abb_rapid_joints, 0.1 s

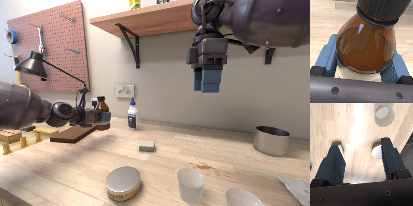R joints 161 46 -83 76 -61 105 141, 719 17 256, -1 -1 -100, -95 -30 2, 54. L joints 32 123 -7 105 155 11 142, 823 441 110, 94 -21 -25, -21 -98 1, 58. Torso joints 53. Camera 364 31 276, 93 32 -19, 33 -95 0
T_ROB_R: MoveAbsJ [160.7,45.6,-83.0,76.3,-61.4,104.6,140.6], vmax, fine, tool0;
T_ROB_R: g_MoveTo 54.5;
T_ROB_L: MoveAbsJ [32.3,123.2,-6.6,104.6,155.4,11.0,142.3], vmax, fine, tool0;
T_ROB_L: g_MoveTo 58.1;
Set_torso [53.5];

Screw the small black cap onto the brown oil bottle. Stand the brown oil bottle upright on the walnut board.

T_ROB_L: MoveAbsJ [35.1,126.0,-14.0,101.6,158.9,13.8,143.4], vmax, fine, tool0;
T_ROB_L: g_MoveTo 52.2;
